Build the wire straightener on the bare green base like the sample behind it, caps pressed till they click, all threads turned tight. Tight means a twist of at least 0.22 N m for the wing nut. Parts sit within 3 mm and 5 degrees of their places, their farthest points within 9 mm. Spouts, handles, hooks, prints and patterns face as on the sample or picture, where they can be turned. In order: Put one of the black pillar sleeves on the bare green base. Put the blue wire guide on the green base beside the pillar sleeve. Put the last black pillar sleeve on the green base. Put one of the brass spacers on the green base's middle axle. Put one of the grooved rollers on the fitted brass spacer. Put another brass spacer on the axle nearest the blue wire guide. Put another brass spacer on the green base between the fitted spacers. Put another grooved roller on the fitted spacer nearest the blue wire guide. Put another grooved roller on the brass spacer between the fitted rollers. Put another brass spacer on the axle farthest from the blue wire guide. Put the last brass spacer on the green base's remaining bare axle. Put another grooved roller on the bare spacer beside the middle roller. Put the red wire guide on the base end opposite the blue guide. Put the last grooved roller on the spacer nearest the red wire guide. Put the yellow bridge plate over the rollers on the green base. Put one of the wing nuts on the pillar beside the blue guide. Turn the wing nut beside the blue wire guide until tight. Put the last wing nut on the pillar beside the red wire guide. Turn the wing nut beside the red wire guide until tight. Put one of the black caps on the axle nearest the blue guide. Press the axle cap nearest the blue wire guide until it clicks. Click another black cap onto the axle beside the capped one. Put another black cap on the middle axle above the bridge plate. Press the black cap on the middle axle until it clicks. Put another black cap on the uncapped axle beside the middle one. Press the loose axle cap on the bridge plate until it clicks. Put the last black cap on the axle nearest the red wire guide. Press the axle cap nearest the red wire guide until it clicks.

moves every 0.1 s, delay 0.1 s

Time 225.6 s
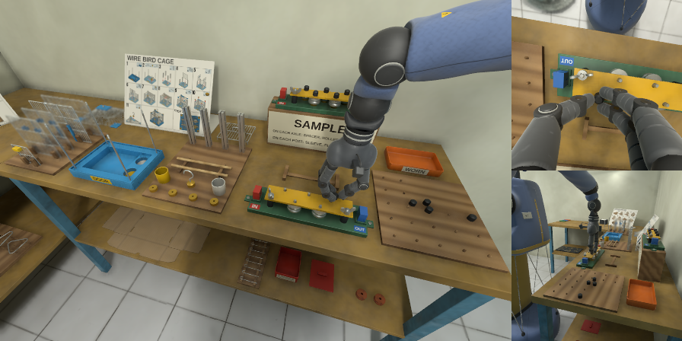C542 R562623359500600500402500519005t500485677i515514678m485511678e645496303

R498504499
R498503499
R499503499
R499502499
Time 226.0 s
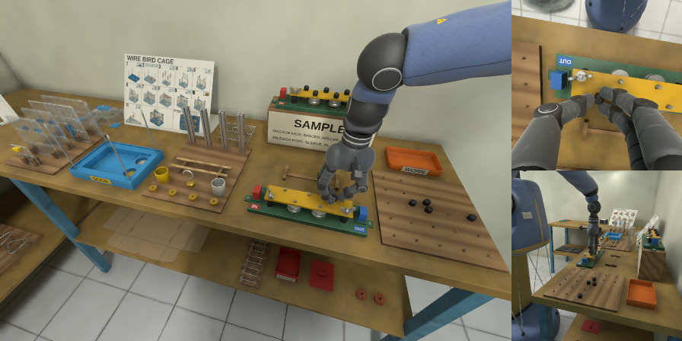C542 R562625359500600500402500519005t500485677i515514678m485511678e646497304

hold
R499499499
hold
hold
hold
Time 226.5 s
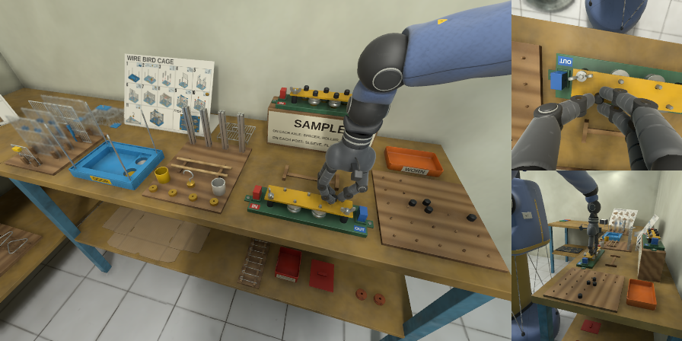C542 R562625359500600500402500519005t500485677i515514678m485511678e646497304

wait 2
R499499500t500504498i500497499m500498499
R499498500t500501500i500499500m500499500
Rt500499500i500501500m500501500
R498496499t500497500i500502500m500502500
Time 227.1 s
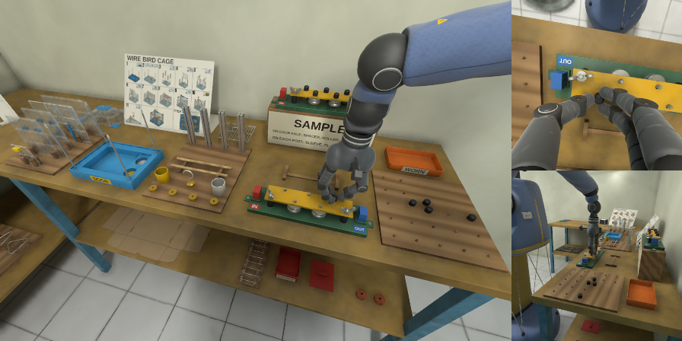C542 R562625359500600500402500519006t500485677i515514678m485512678e646497304

R498490499t500496500i500504500m500504500
R497485500t500496500i500504500m500504500
R491487501t500498500m500505500
R485493501i500501500
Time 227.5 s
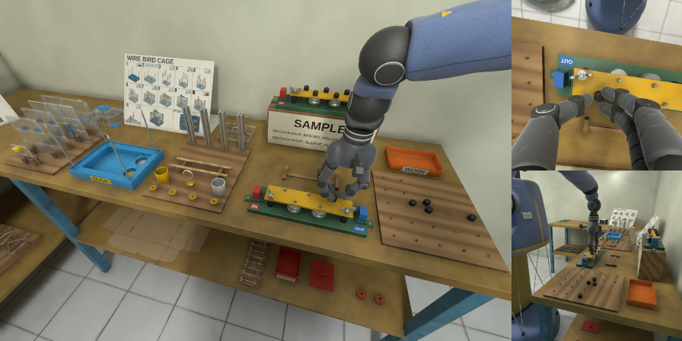C542 R561620359500600500402500519014t500480677i515518678m485516678e645494303

R484500502
R487504502
R492506500
R496506499
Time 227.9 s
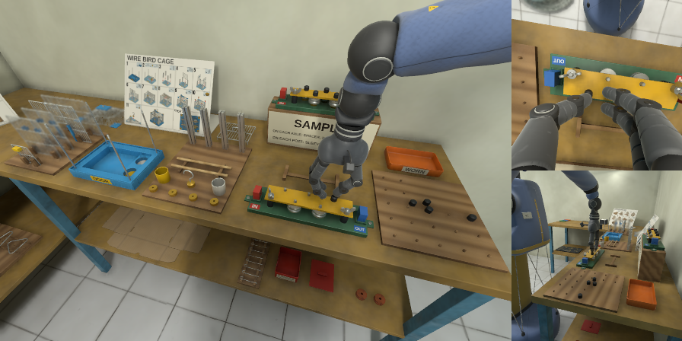C542 R556621360500600500402500519017t500479677i515519678m485518678e641495307

R498509499
R498511499e502507503
R498511499t500502500
hold
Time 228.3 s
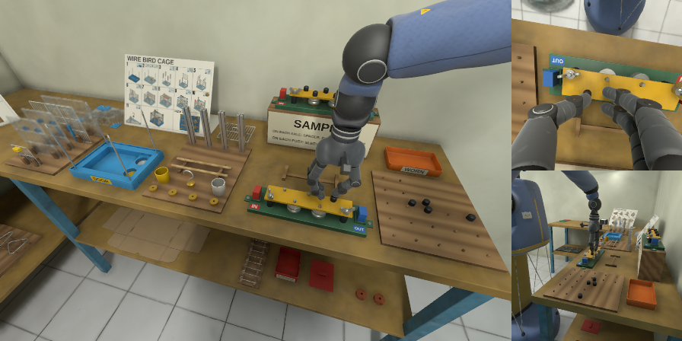C542 R556622360502600500402502519017t500479676i515519678m485518678e639494308

Rt500502501
hold
R497509499t500498502i500503500m500503500
R497503499
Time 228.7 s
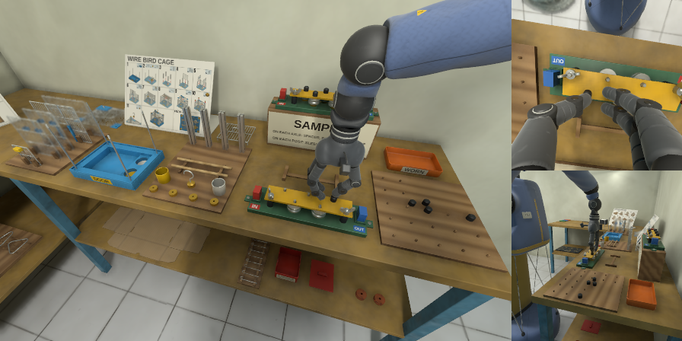C542 R556622360503600500402502519017t500479676i515519678m485519678e639494308

R498496499t500497502m500503500
R503488499500502502500
R510482500500506502500t500499500
R525483500500512501500t500500499
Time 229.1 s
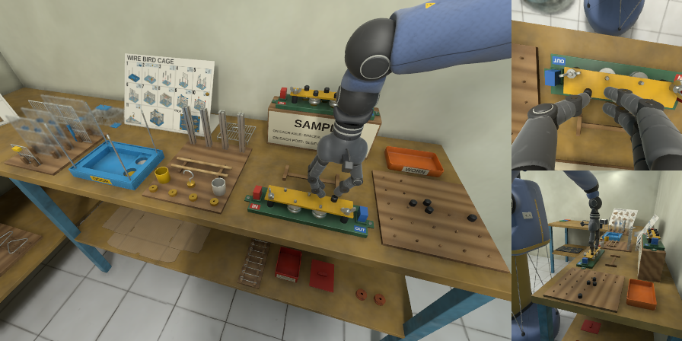C542 R558617360501600500403501523023t500477678i515522678m485522678e642493304

R540490500500519500500e528502474
R551494502500524500500e533505470
R555496502500526500500e535509469
R558498502500528500500e533511469
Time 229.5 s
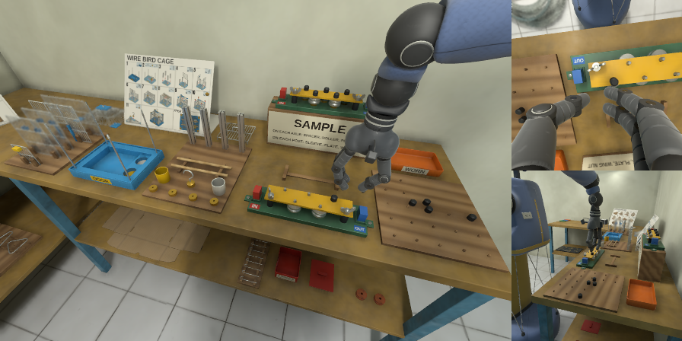C542 R581615361499600500418500557022t500477677i515522679m485522678e655495292

R558499502500528499500e531512470
R558499502500527499500e528513471
R557500502500527499500e526513472
R557504502500527499500e524515474
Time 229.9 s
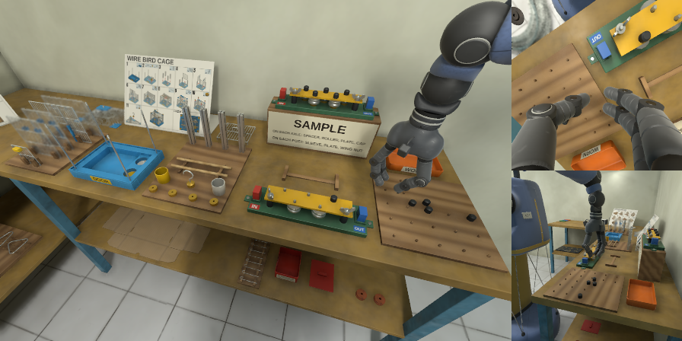C542 R606615362499600500448500585022t500477677i515522678m485522678e668499279

R554509502500526499500e521517479
R542519501500522499500e517519487
R528525500500517499500
R513524500500510499500
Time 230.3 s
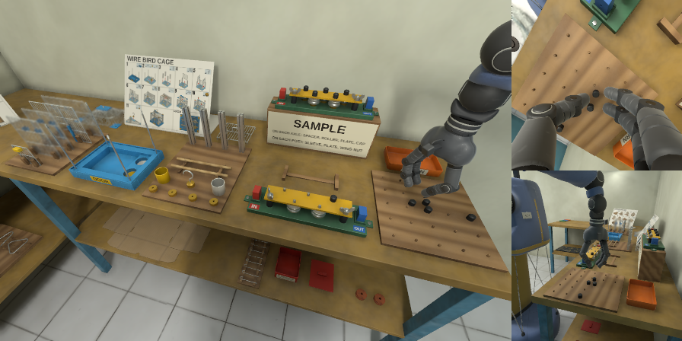C542 R622623362499600499473500596022t500477677i515522678m485522678e675507272

R503518500
R498510500501500499500
R498504499
hold
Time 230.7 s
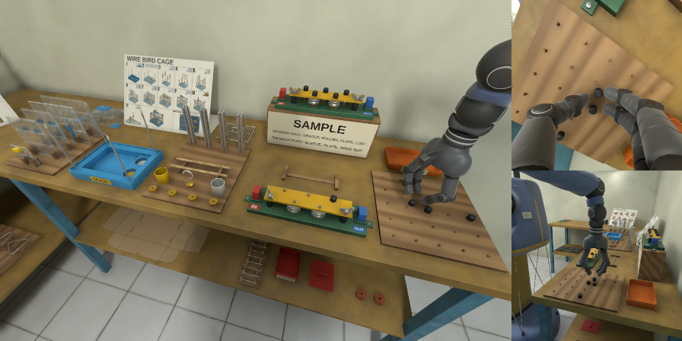C542 R623628362500600500476500597022t500477677i515522678m485522678e676510273

hold
R498499500
hold
hold
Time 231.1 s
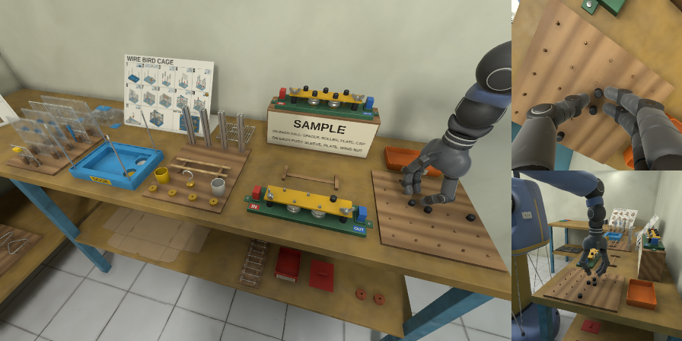C542 R623629362500600500476500597022t500477677i515522678m485522678e676511273

hold
R499505500
R499512500
R499516500
R498514500e500508505
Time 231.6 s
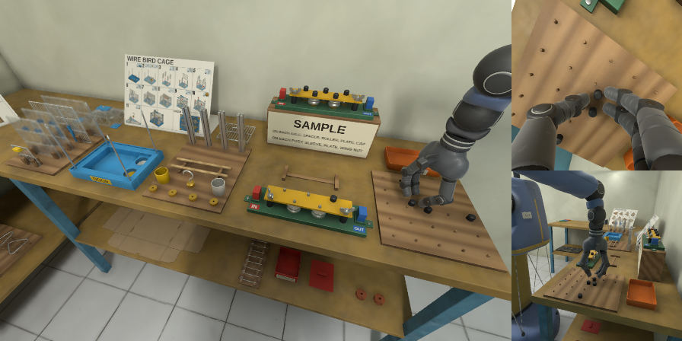C542 R623632362500600500476500597022t500477677i515522678m485522678e677513274

R498508499
hold
hold
Rt500505500i500494500m500495500
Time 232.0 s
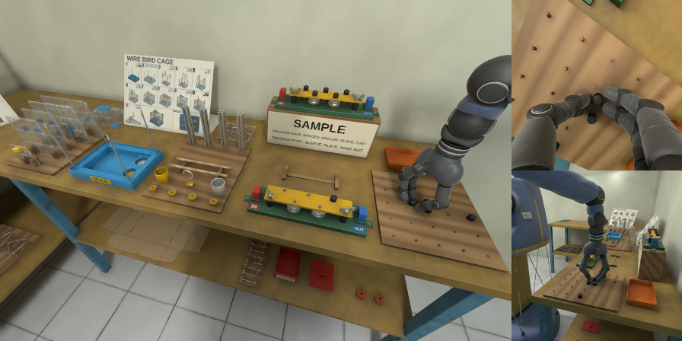C542 R623635362500600500476500597022t500477677i515521678m485522678e676514275

hold
Rt500505500i500494500m500495500
Rt500505500i500494500m500495500
Rt500505500i500494500m500495500
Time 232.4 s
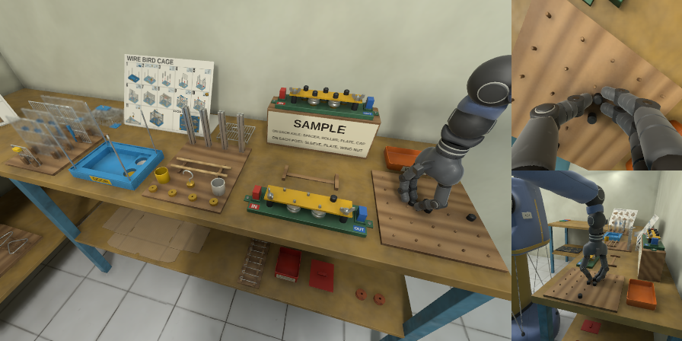C542 R623635362500600500476500597010t500483677i515515679m485516678e676514275

Rt500505500i500494500m500495500
Rt500501499i500498499m500499499
Rt500504498i500496498m500497498
Rt500507497i500495497m500495498
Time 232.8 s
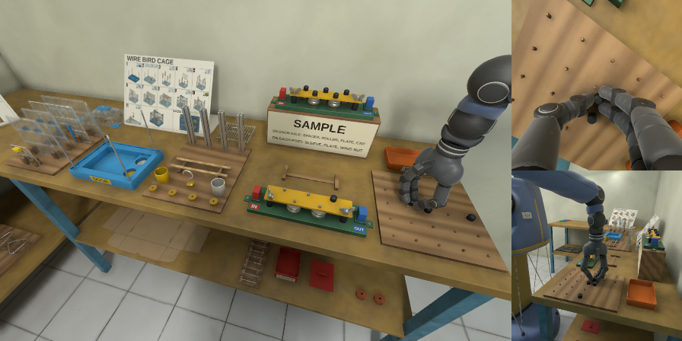C542 R623635362500600500476500597007t500484677i515513679m485514678e676514275

hold
R499493500m500496499
R499483500
R495470499
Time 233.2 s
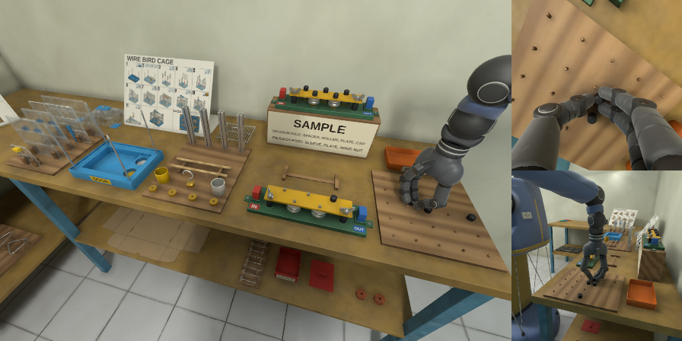C542 R623634362500600500476500597005t500485677i515512678m485513678e676512274

R489460497e494480495
R477457496e489476500
R461461494e486478507
R449473492e478473514
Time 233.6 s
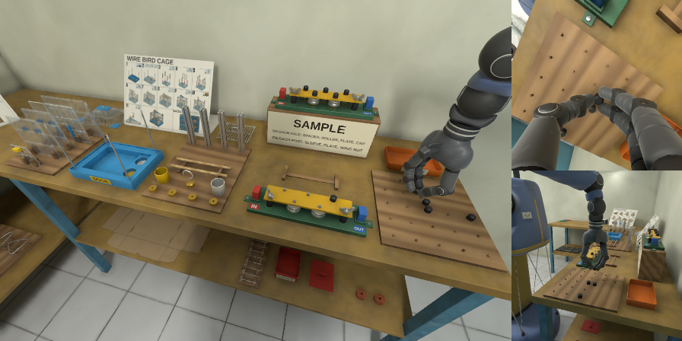C542 R616618361500600501476499597005t500485677i515512678m485513678e672503274

R443485491e473472519
R440494490e474481523
R439498490e477492526
R439499490e477497528
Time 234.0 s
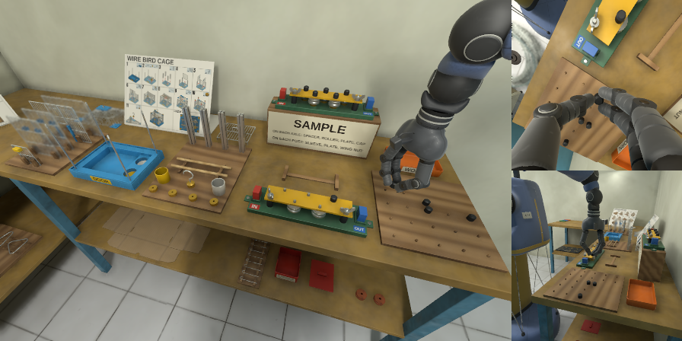C542 R593613358501600500476500597005t500485677i515512678m485513678e661493283

R439499490e475497529
R439500490e473498531
R439502490e471499532
R444506490e472502530
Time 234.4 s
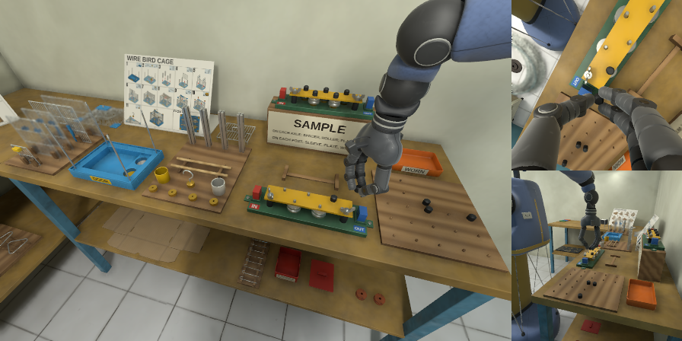C542 R567613354501600500476500597005t500485677i515512678m485513678e648490297

R453511492
R468515495
R485517497
R496514499
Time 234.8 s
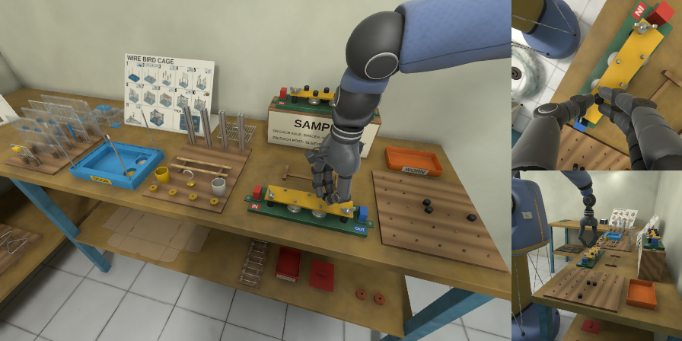C542 R550618351501600500476500597005t500485677i515512678m485513678e640493306

R499508499
R499502499500500500500
hold
hold
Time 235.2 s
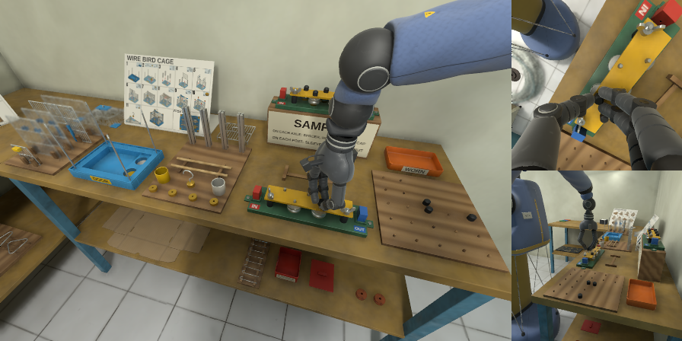C542 R550621351500600500476500597005t500485677i515512678m485513678e640495307

R499500500
R499501500
R499503500
R499503500
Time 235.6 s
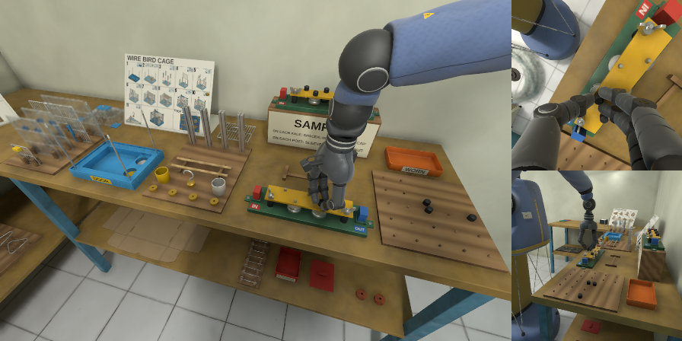C542 R550622351500600500476500597005t500485677i515512678m485513678e640496308

R499504500
R498504499
R498504499
R499503499
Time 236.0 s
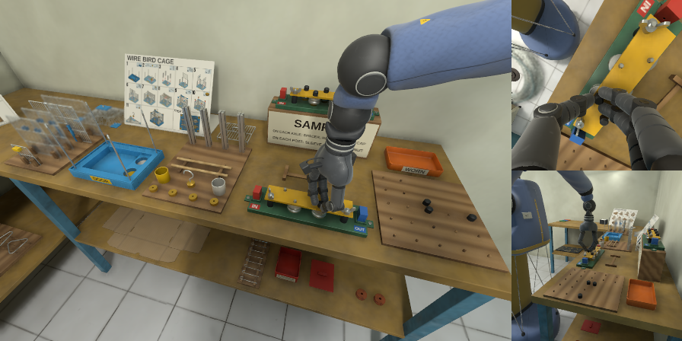C542 R550624351500600500476500597005t500485676i515512678m485514678e640497309

R499502499t500505498i500497499
R499501499t500504498
Rt500505498
hold
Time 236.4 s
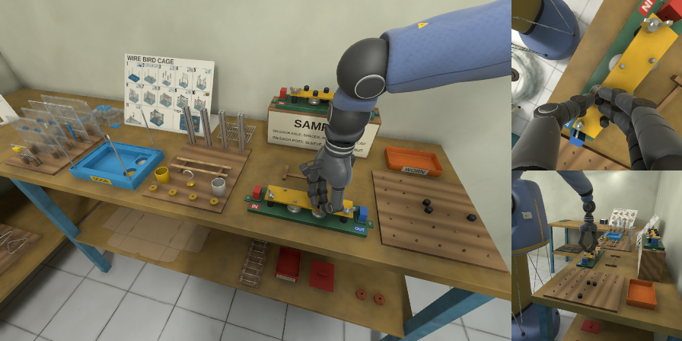C542 R550625352500600500476500597005t500485676i515512678m485513678e640497309

Ri500496499
Rt500503499i500498499m500498499
Rt500499500i500499500m500499500
R499500499t500498500i500502500m500502500e501499499
R499499499t500497500i500503500m500503500
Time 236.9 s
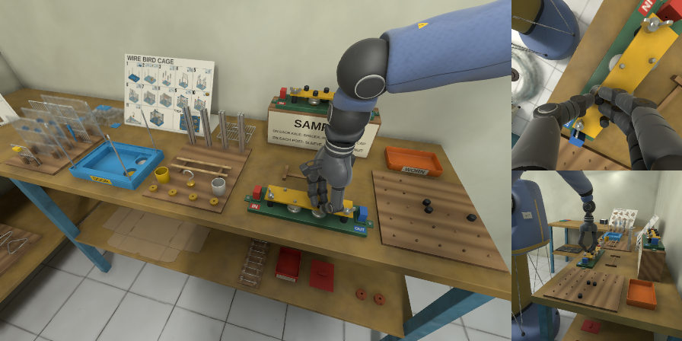C542 R550625352500600501476499597007t500484676i515512678m485514678e640497309

R499495499t500497500i500505500m500504500
R499488500i500504500m500504500
R498484504i500503500
R496487510i500503500
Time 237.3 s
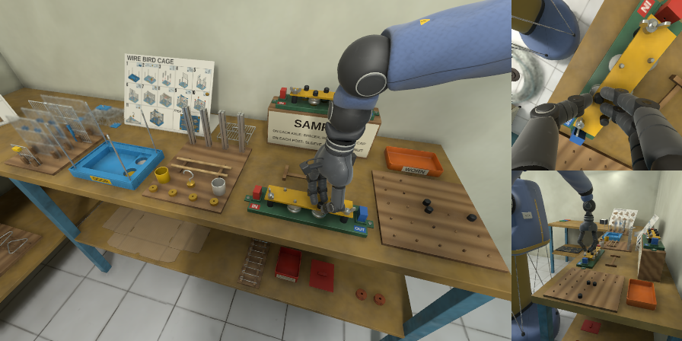C542 R550622352500600500476500597014t500481676i515516678m485518678e640495307

R494495514i500502500
R495503513t500499500
R497506508
R498506503500500500500
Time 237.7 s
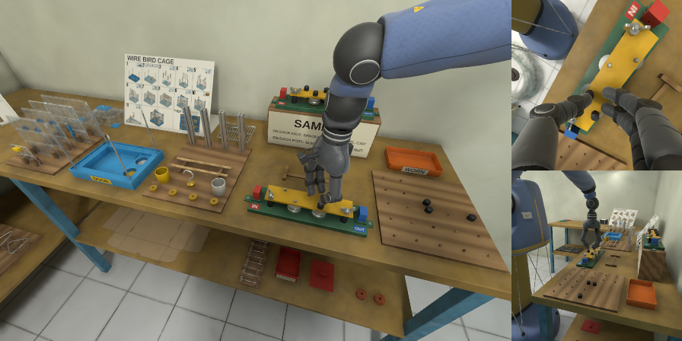C542 R549621357500600500476500597016t500480676i515518678m485519678e638495310

R498508501
R499510500e500506503
R499511501t500501501
R499511501
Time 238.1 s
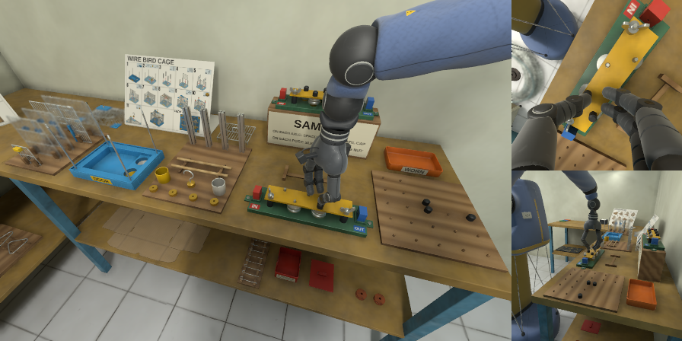C542 R549622358501600499476501597016t500480675i515518678m485519678e636495311

hold
Rt500501502
hold
R499507500t500497502i500503500m500503500
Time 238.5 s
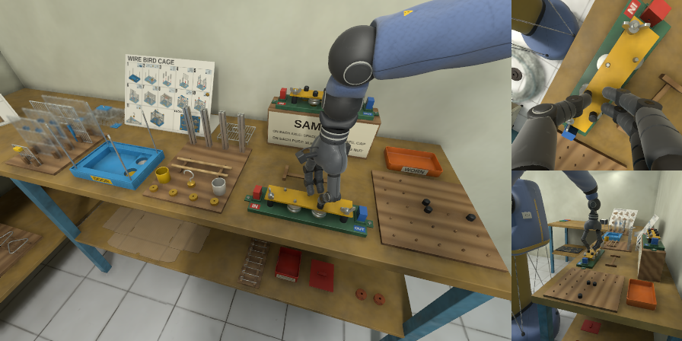C542 R549621358501600498476502597016t500480676i515519678m485519678e636495312

R499500500t500496502
R501493500t500496502
R506486499t500496502
R518482496t500499500i500501500e517491480
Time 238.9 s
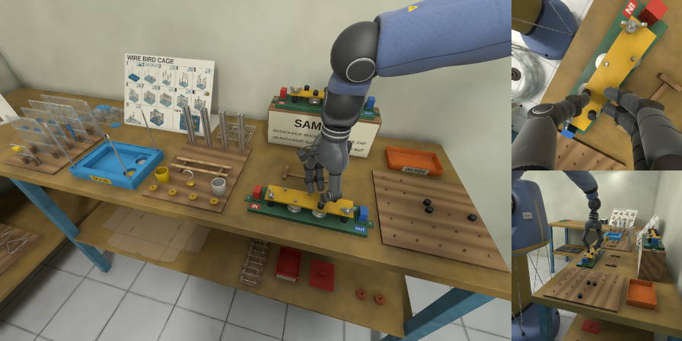C542 R550619357500600499476501597023t500476678i515521678m485521678e638494308

R534485495t500501499e526493473
R547492495e535500468
R555496495e538505465
R559498495e538507463
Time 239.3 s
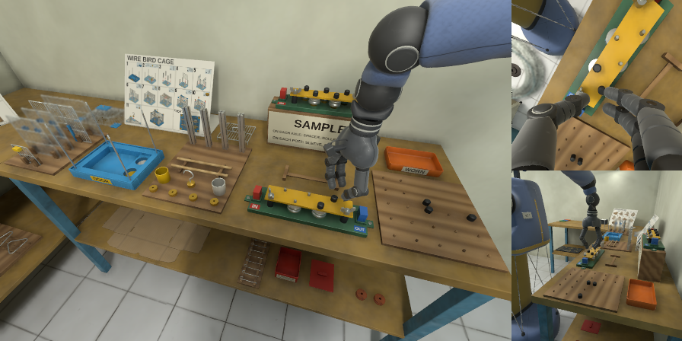C542 R569615356500600500476500597022t500477677i515522678m485522678e651493295

R560498495e536507462
R559498495e532507463
R559499495e530508463
R559499495e528509464
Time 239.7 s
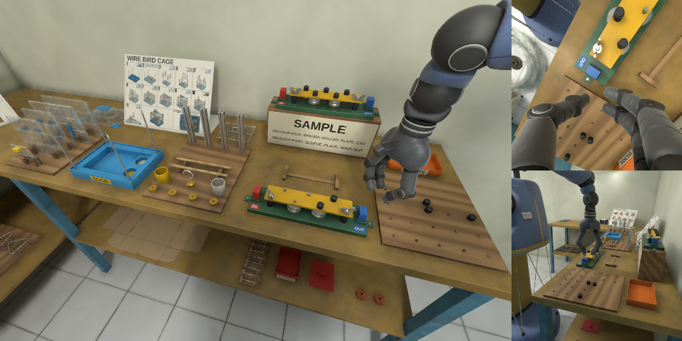C542 R598615353499600500476500597022t500477677i515522678m485522678e666495278

R559499495e526510464
R559498495e523509465
R559498495e521510467
R559498495e519510469
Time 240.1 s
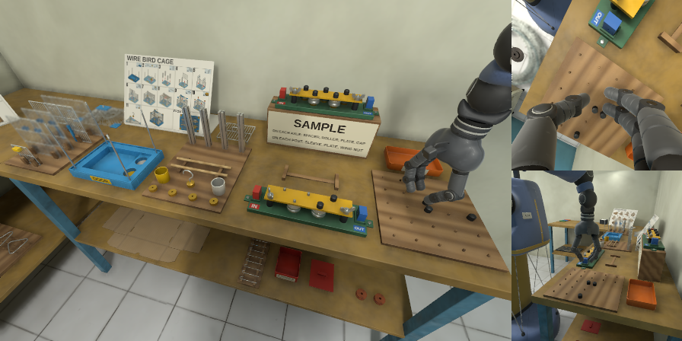C542 R620615352499600500476500597022t500477677i515522678m485522678e676499263

R560499495e517510470
R559501495e515511473
R558505495e514513476
R551513496e512515483
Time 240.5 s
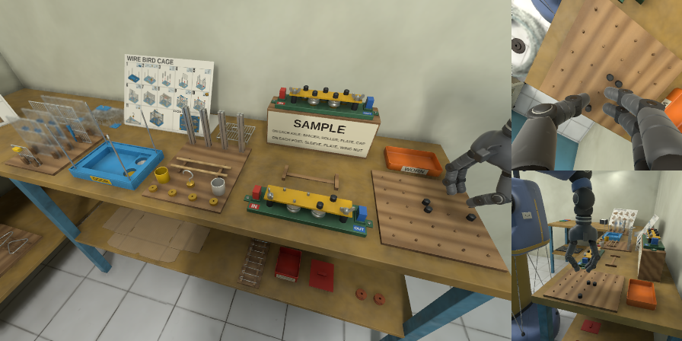C542 R649617349499600500476500597022t500477677i515522678m485522678e683504250

R538522497e510516491
R522526498
R508522500
R500515500
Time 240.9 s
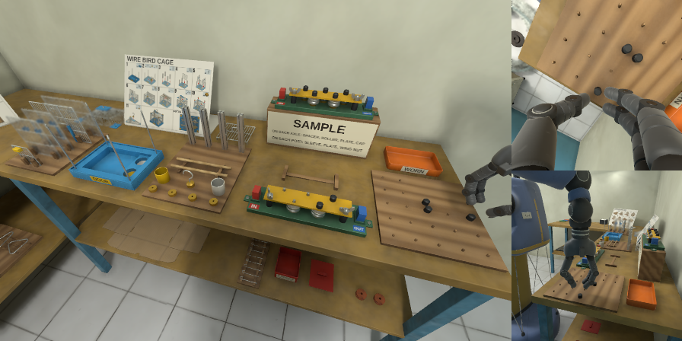C542 R658626348499600499476501597022t500477677i515522678m485522678e685510248

R498507499
R499501499501500499500
hold
hold
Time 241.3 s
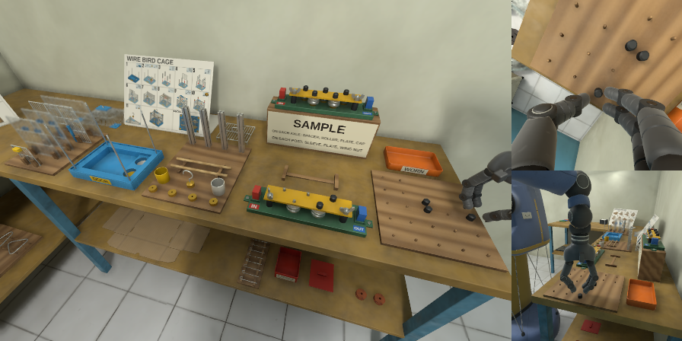C542 R658629348500600500476500597022t500477677i515522678m485522678e686511249

R498499500
hold
hold
R498504499
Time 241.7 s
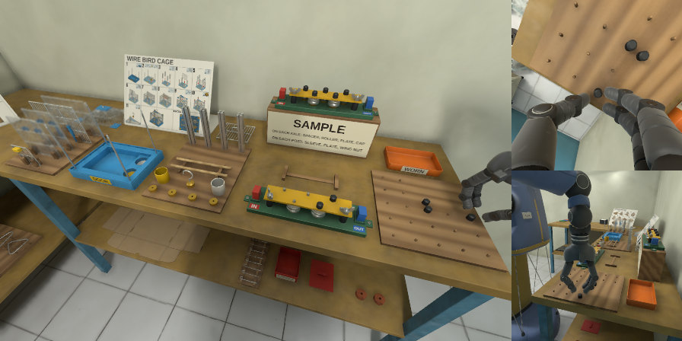C542 R658629348500600500476500597022t500477677i515522678m485522678e686511249

R497511499
R497515500
R498514500e501506504
R499507499
